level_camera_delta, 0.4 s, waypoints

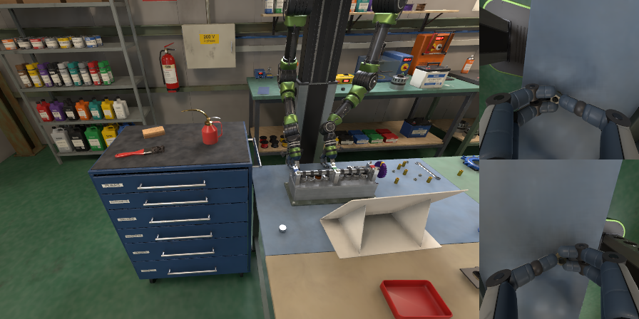R 298 800 1086, 0 100 0, -23 0 97, 3, tips 0 -11 128, 12 7 130, -12 11 131. L 499 800 1097, 0 100 0, 22 0 -97, 1, tips 0 8 127, 12 -12 130, -12 -8 130. Base. Camera 802, -1 56 83, 100 2 0

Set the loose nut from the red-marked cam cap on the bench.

R500501500500500500510t500494500i500507500m500506500 L500501500500500500522t500512502i500493501m500489501 B500500500
